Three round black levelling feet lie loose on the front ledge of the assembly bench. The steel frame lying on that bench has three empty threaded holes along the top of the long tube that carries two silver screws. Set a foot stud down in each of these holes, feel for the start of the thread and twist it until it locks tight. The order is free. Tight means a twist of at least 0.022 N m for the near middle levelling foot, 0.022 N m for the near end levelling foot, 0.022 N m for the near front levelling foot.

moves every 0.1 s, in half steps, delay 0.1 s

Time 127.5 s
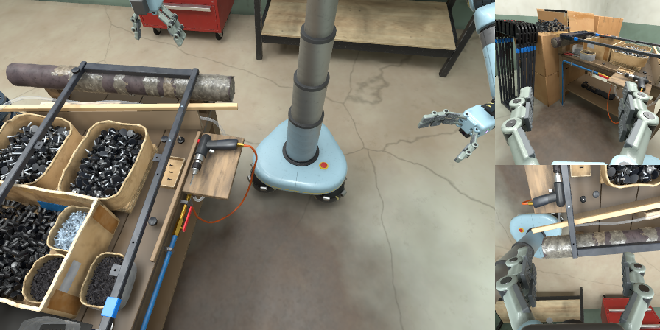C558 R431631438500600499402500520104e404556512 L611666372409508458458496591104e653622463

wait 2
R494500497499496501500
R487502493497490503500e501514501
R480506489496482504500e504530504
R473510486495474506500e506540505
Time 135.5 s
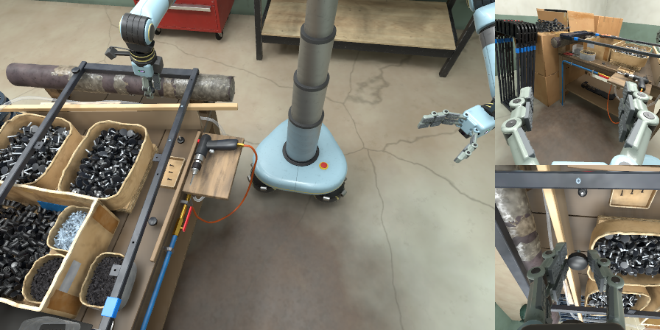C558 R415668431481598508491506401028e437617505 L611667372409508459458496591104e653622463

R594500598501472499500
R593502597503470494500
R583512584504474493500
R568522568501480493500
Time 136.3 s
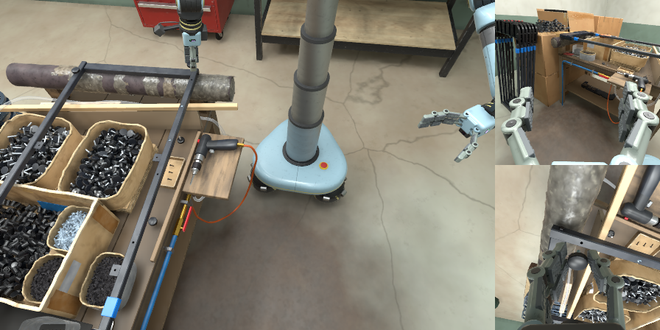C558 R443670459482598503521506402028e440610536 L611667372409508458458496591104e653622463

R488522495
R481540491
R484542494
R494526497
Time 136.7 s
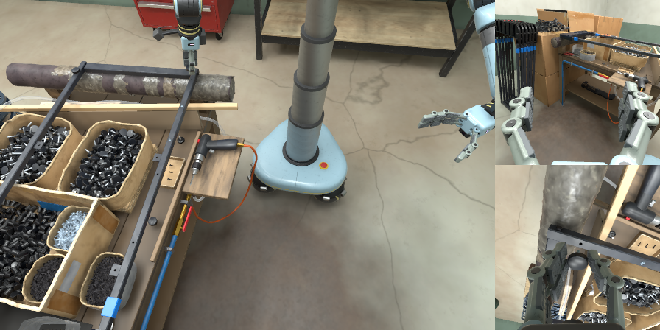C558 R440675458483598503521507402028e443613535 L611667372409508458458496591104e653622463

R500512500
hold
R500500500
hold
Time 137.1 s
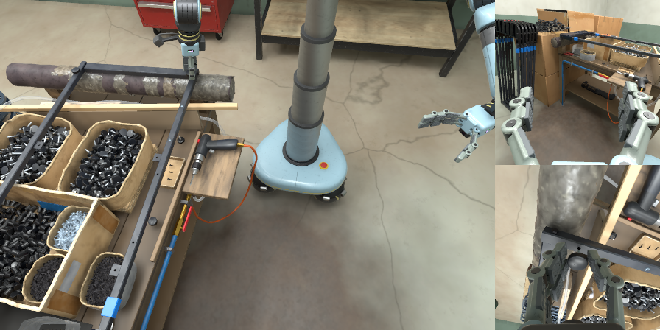C558 R440678458482598503521506402028e445614535 L611667372409508458458496591104e653622463

hold
R500504500
R500510500
R500512500
R500510500
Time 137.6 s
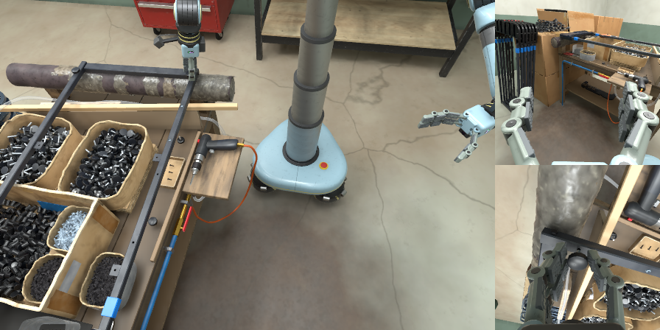C558 R440679458482598503521506402028e445614535 L611667372409508458458496591104e653622463

hold
hold
R499506501501500499500
hold
hold
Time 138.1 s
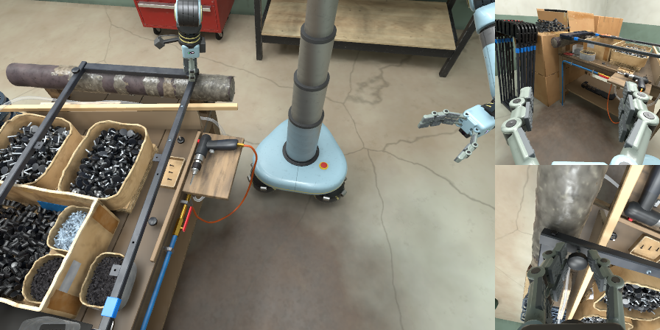C558 R440680458482598503521507402028e446615535 L611667372409508458458496591104e653622463

R499504501
R497504503
R496504502
R497504500
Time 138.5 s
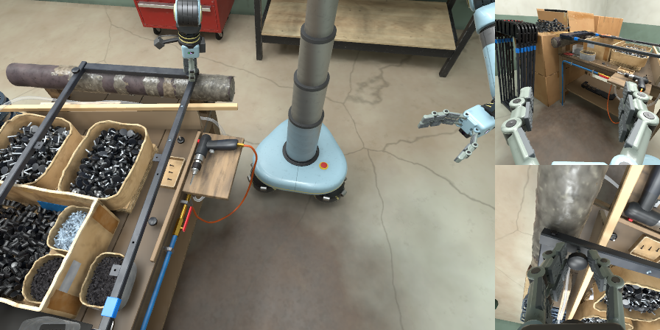C558 R440679458482598503521507402028e446615535 L611667372409508458458496591104e653622463

R499504499
hold
R500504497
R501504499
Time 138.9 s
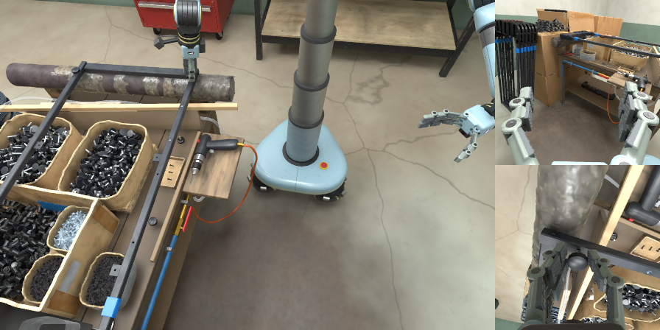C558 R439680458482598504521507402028e446615535 L611667372409508458458496591104e653622463

R503504500
hold
R503504503
hold
R502504504
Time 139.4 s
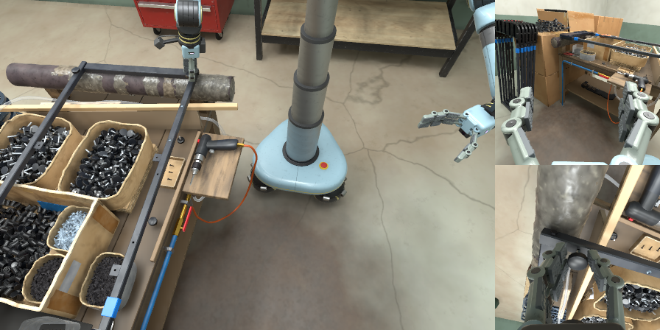C558 R440680458482598503521507402028e447615535 L611667372409508458458496591104e653622463

R497502503
R497500503
hold
hold
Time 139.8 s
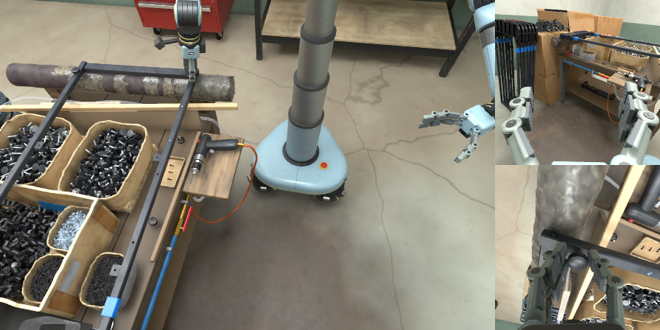C558 R440680458482598503521507402028e446615536 L611667372409508458458496591104e653622463

R499502501
R500504500
hold
hold
hold
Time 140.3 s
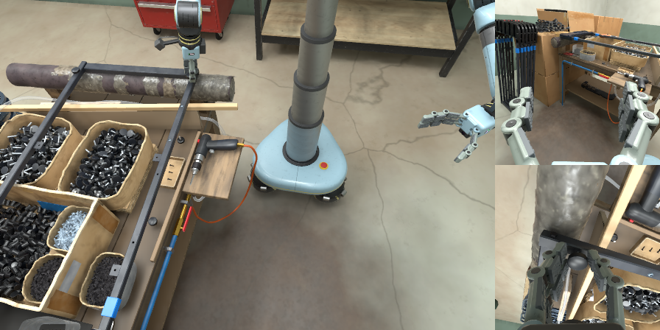C558 R440681458482598503521507402028e447615535 L611667372409508458458496591104e653622463

R500504500
R500510500
R500512500
R500510503
hold
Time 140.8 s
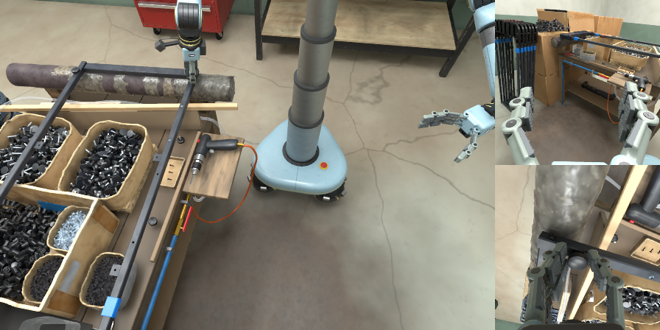C558 R440682458482598503521507402028e448616535 L612667372409508458458496591104e653622463

hold
R500504500
R500500500500500500515
hold
hold
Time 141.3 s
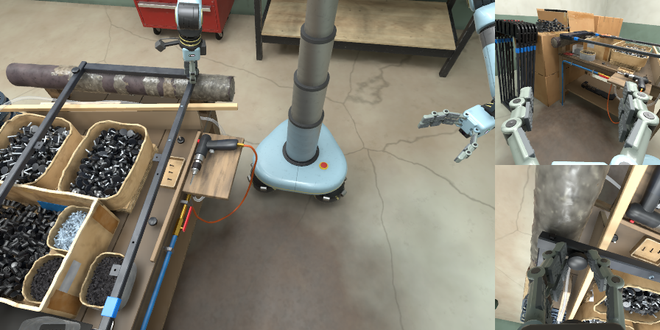C558 R440682458482598503521507402030e448616535 L611667372409508458458496591104e653622463

hold
R499496501499502499517
R493478505493514502500
R488462508487532505500
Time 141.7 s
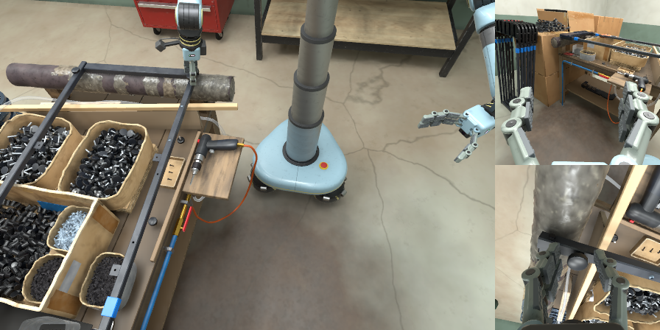C558 R439681458482598503519506402055e446614536 L611667372409508458458496591104e653622463

R485468508476556508500
R489486506466574510500
R490496505461584507500
R490498505456586500500
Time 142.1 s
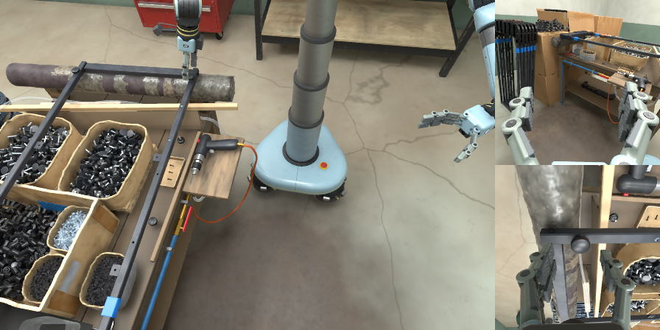C558 R437676459477597495485491402060e440607540 L611667372409508458458496591104e653622463

R489500506456582492500
R488502508459574489500
R489510506474548490500
R493516505
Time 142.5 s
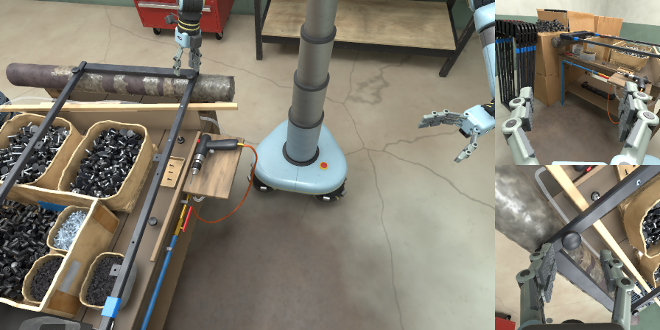C558 R435676460474594480434467432060e434597546 L611667372409508458458496591104e653622463

R497512503
hold
hold
R494500495
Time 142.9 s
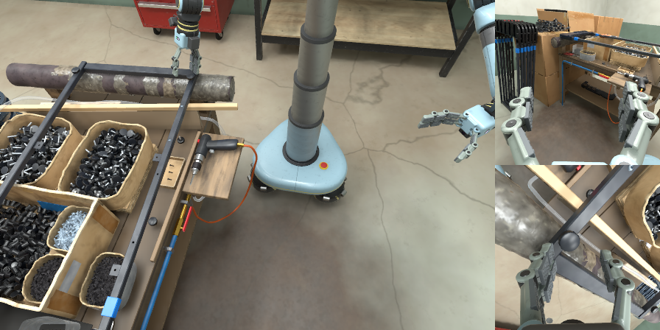C558 R434679461474594478428466440060e434596547 L611667372409508458458496591104e653622463

R489500485
R502500474
R521500465
R532500453
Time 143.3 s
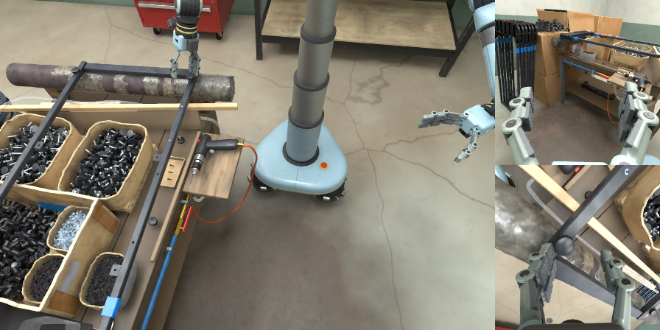C558 R434679458475594479428467439061e435599545 L611667372409508458458496591104e653622463

R535500456
R526500478
R510500507
R479500543499500501500 L499498501
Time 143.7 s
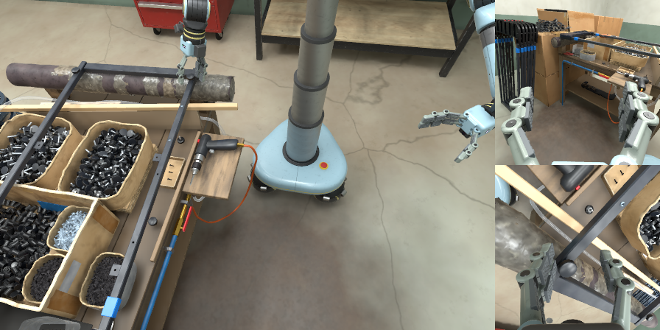C558 R440679451474594479428466439060e449612542 L612667372409508458458496591104e653622463

R456500560
R458500540
R476500505
R502500477
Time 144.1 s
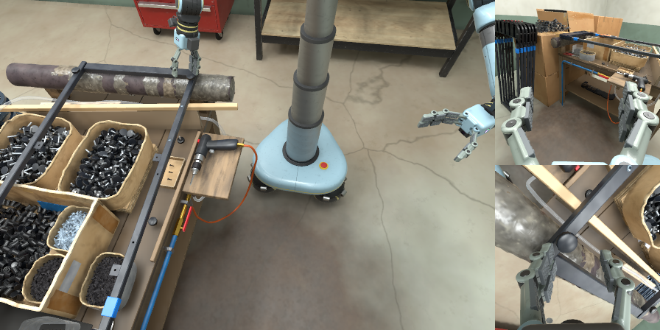C558 R433679460474594478428466440060e435598546 L611666372409508458458496591104e653621463

R523498464
R532498456
R535498456
R526498478
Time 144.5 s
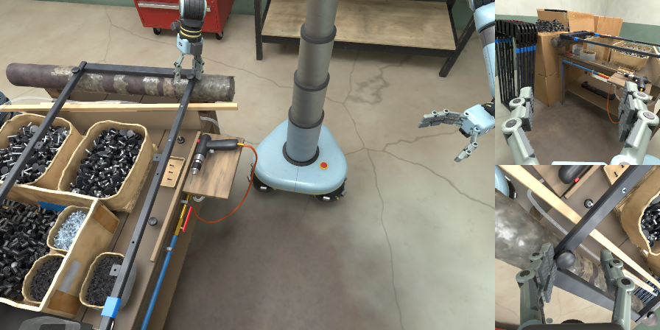C558 R438679454474594479428466439061e443607544 L611666372409508458458496591104e653622463

R512498505
R480500542
R456500560
R456500541
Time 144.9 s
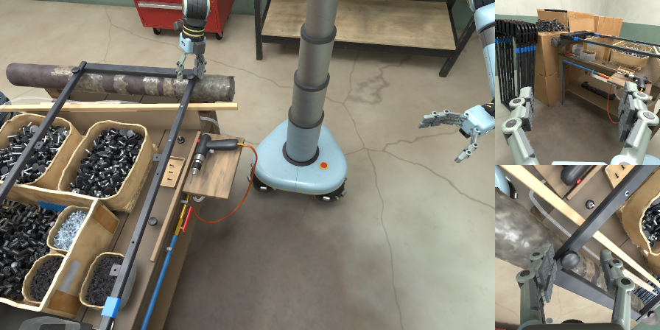C558 R437679457473594478428465440060e445608545 L612667372409508458458496591104e653622463

R476502505
R503500476
R524498462
R534498455
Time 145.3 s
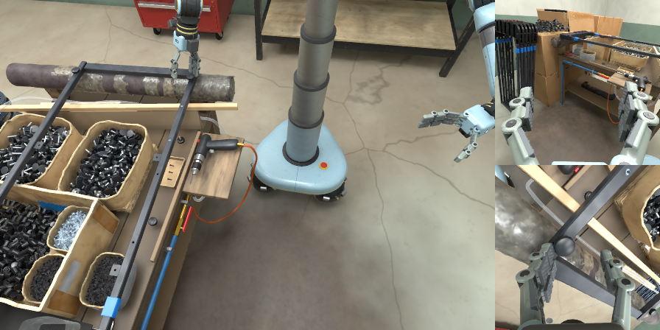C558 R434679458474594478428466439061e436599545 L611667372409508458458496591104e653622463

R532498456
R525498476
R512498505
R482500543
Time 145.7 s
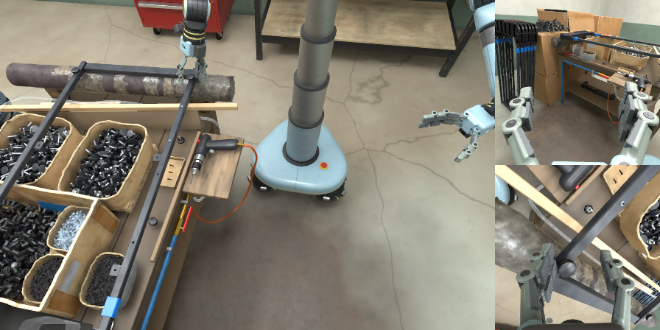C558 R440679452474594478428466440060e449612543 L612667372409508458458496591104e653622463

R456500560
R456500539
R476500505
R505498477
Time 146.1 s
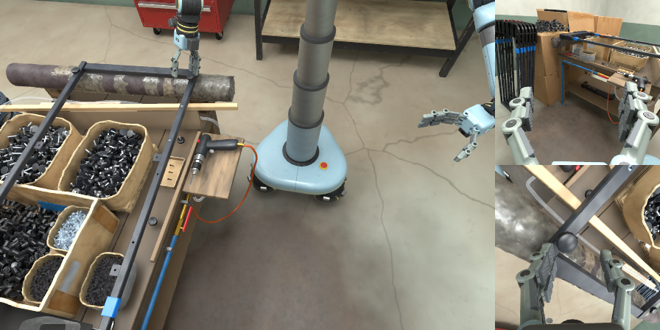C558 R433679460474594478428466440060e436598546 L611666372409508458458496591104e653621463

R524498465
R532498453
R532500456
R526500478
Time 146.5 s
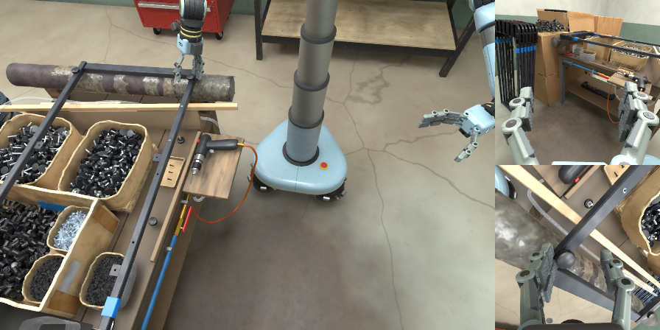C558 R438679453474594478428466439061e443607544 L612666372409508458458496591104e653622463

R512498505
R480500542
R454500561
R456500541
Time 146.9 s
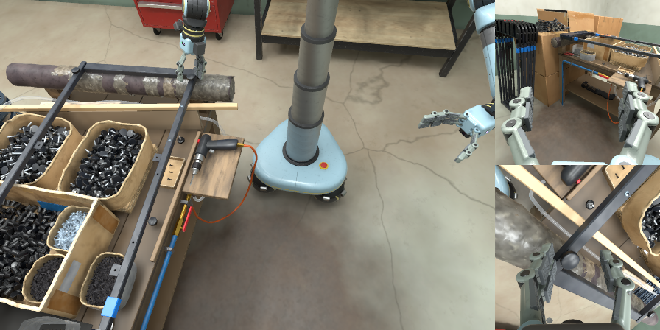C558 R437679457473594478428466440060e446608545 L612667372409508458458496591104e653622463

R476500505
R503500476
R524500462
R532498456
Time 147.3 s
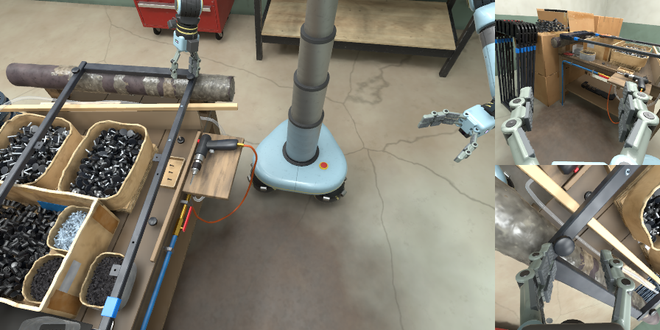C558 R434679458474594478428466439061e436600545 L611667372409508458458496591104e653622463

R534498458
R526498478
R513498504
R480500542
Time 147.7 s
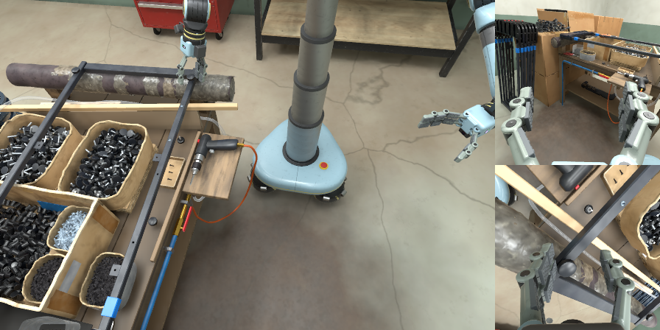C558 R440679452474594478428466440060e449613543 L611667372409508458458496591104e653622463

R457500561
R464500545
R485500519
R499498501
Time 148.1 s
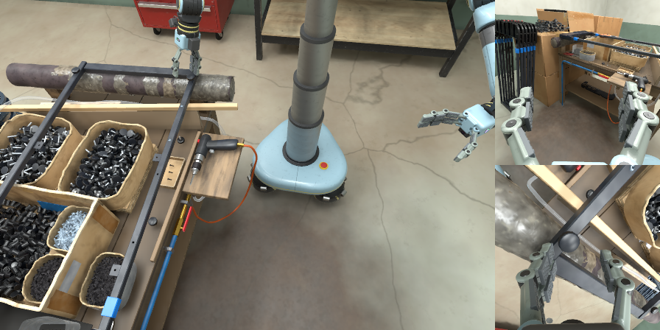C558 R434679461474594478428466440060e435597547 L611666372409508458458496591104e653622463

hold
R499500499
R494500495
R491500486
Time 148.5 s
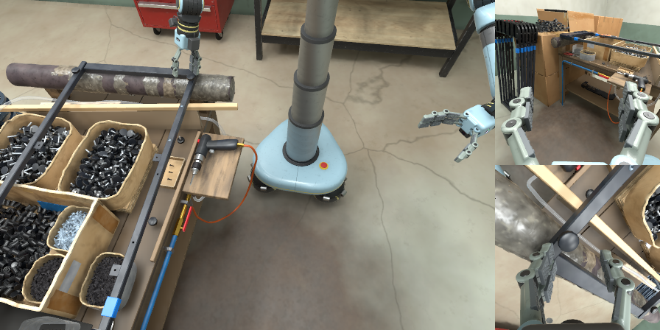C558 R433679460474594478428466440060e435598546 L611666372409508458458496591104e653622463

R505500474
R523500464
R531500455
R532498456
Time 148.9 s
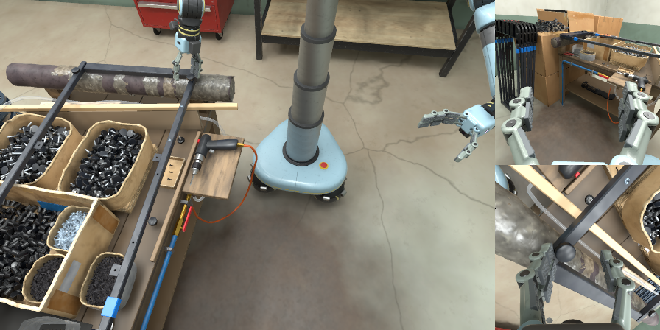C558 R436679455474594478428466439060e440604545 L611666372409508458458496591104e653622463

R525498476
R512498505
R480498542
R454500561
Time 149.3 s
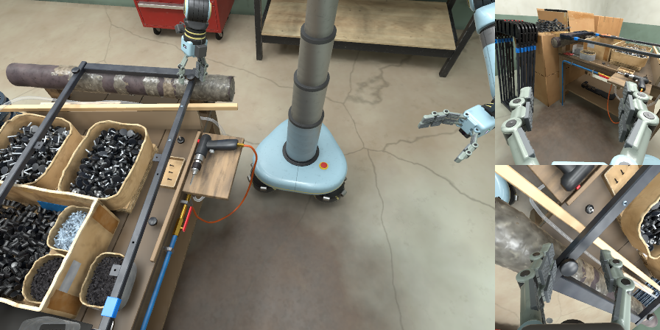C558 R440679453474594478428466440060e450612543 L612667372409508458458496591104e653622463

R456500541
R476500505
R503500476
R525498464
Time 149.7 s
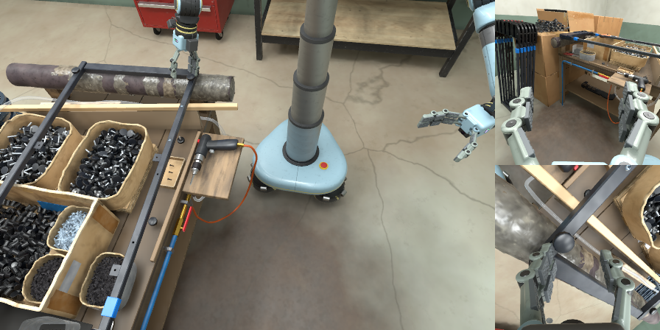C558 R433679459474594478428466439061e435598546 L611666372409508458458496591104e653622463

R532498453
R534500458
R526498478
R512498505
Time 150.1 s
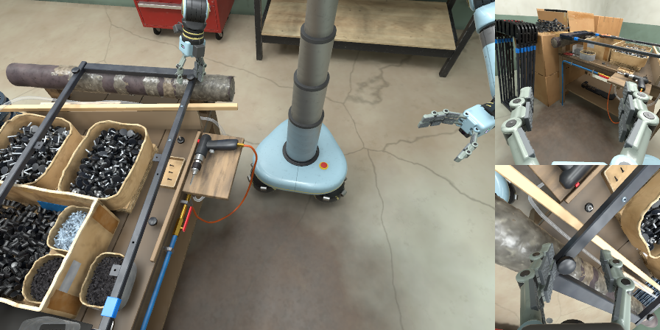C558 R440680451474594478428466440060e450613542 L611667372409508458458496591104e653622463

R480498542
R454500561
R456500541
R476500505
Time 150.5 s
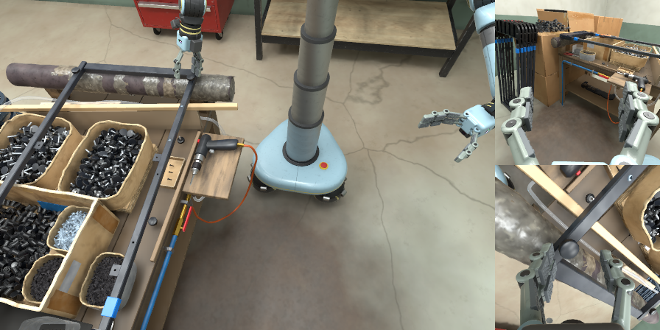C558 R434679460474594478428466440060e440602546 L611666372409508459458496591104e653622463

R503500476
R524500462
R532498456
R532498456
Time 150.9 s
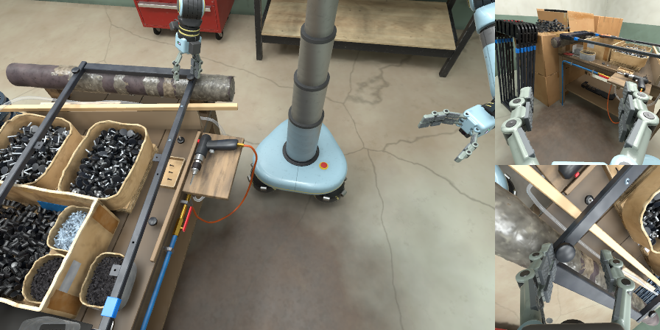C558 R437680454474594478428466439061e444608544 L612666372409508458458496591104e653622463

R526498478
R513496504
R482498540
R456500560
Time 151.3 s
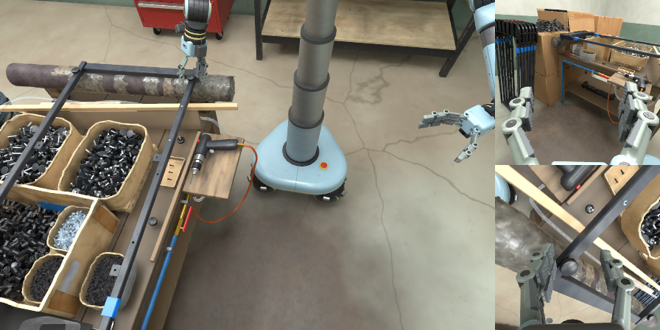C558 R439679455473594478428465440060e446609545 L612667372409508458458496591104e653622463

R456502541
R475500507
R503500476
R524498462
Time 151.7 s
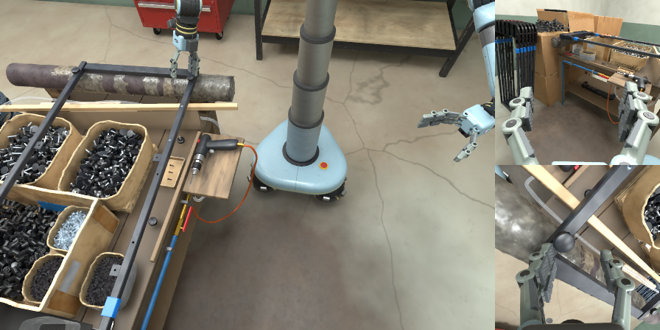C558 R433680459474594478428466439061e435598546 L611666372409508458458496591104e653622463

R532498453
R532498456
R526498475
R513496504
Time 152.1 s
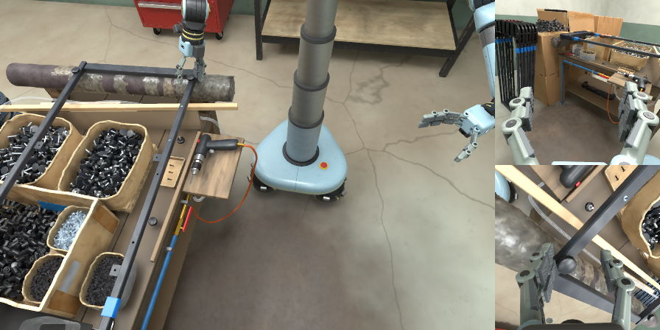C558 R439680451474594478428466440060e450613542 L611667372409508458458496591104e653622463

R482498540
R454500561
R456500541
R476500505
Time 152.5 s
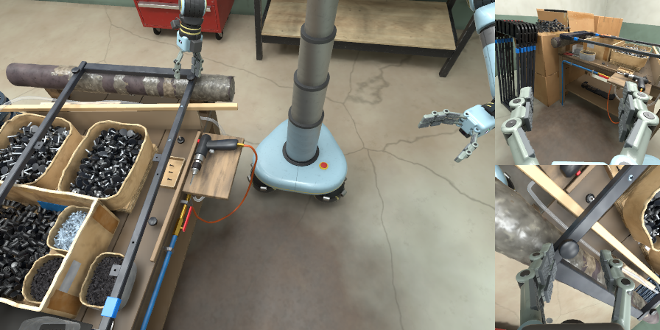C558 R433680460474594478428466440060e436598546 L611666372409508459458496591104e653621463

R505500474
R525500464
R532500453
R532500456
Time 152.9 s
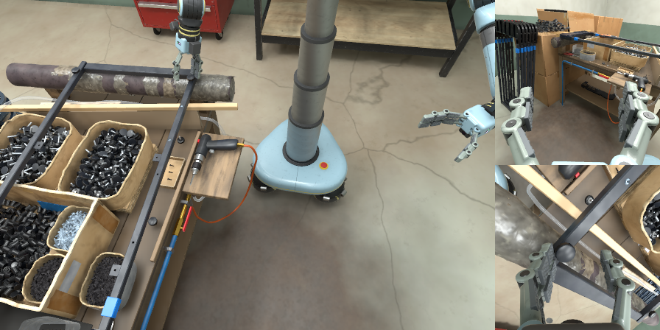C558 R436680455474594478428466439060e440604545 L612667372409508458458496591104e653622463

R525500479
R510498507
R480500542
R456500560
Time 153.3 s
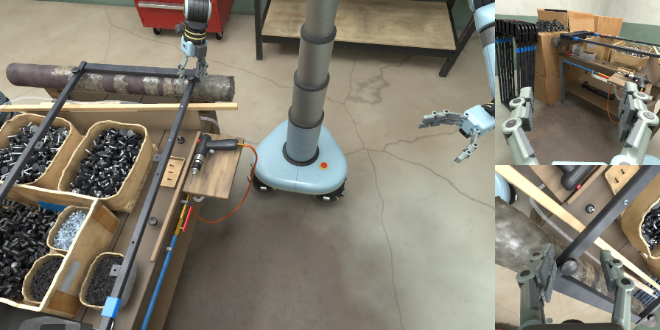C558 R440680453474594478428466440060e450612543 L612667372409508458458496591104e653622463

R458500540
R476500505
R503500476
R523500464
